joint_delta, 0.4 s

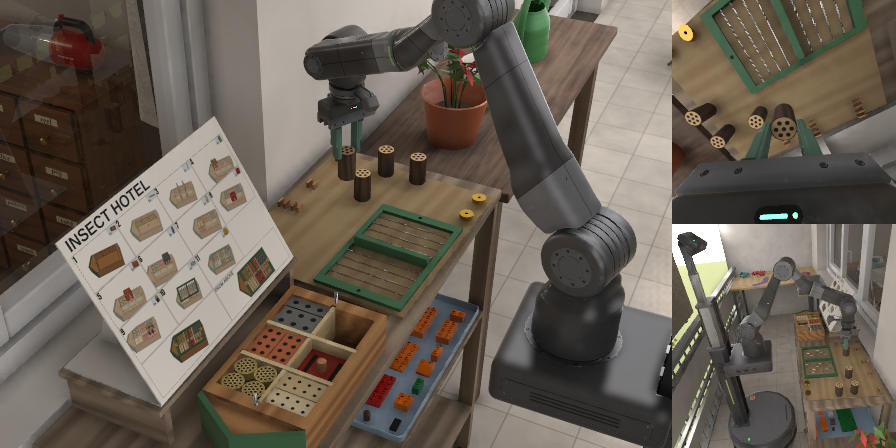R joints 16 43 69 0 67 13, 599 -220 1012, 1 -1 -100, 47 88 0, 36. Torso joints 492. Base. Camera -94 1282 1995, 35 -74 -58, -90 -43 0

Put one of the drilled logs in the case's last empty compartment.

R419417621473465543465 B500500500
